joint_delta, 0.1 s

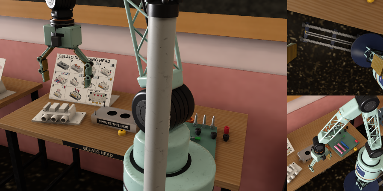R joints 21 12 131 2 36 61, 500 -177 343, 2 2 -100, -100 -10 -2, 176. Torso joints 229. Base. Camera -177 715 765, 32 -86 -40, -93 -36 2

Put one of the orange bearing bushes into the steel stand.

R549490518474497642500
